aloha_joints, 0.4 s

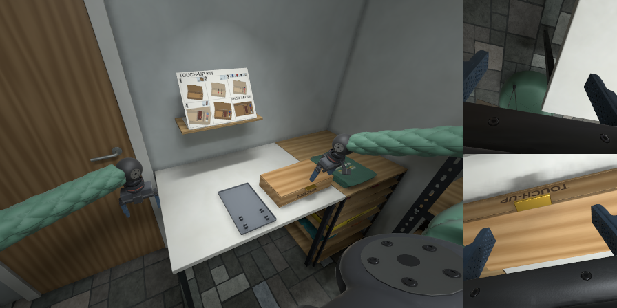R joints 56 109 -82 107 90 -49 9, 466 -826 201, 25 -3 -97, 16 99 0, 110. L joints 74 20 -87 90 75 -87 -121, 787 -65 162, 0 0 -100, -18 -98 0, 110. Torso joints 801. Base. Head -35 32. Camera 135 -59 781, 69 -48 -54, -57 -82 0
[1.296, 0.354, -1.526, 1.567, 1.307, -1.512, -2.107, 1.00, 0.977, 1.894, -1.434, 1.873, 1.577, -0.852, 0.164, 1.00, 0.801, 0.000, 0.000, 0.000, -0.611, 0.560]

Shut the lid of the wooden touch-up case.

[1.296, 0.354, -1.526, 1.567, 1.307, -1.512, -2.107, 1.00, 0.973, 1.896, -1.407, 1.878, 1.585, -0.911, 0.165, 1.00, 0.801, 0.000, 0.000, 0.000, -0.609, 0.560]
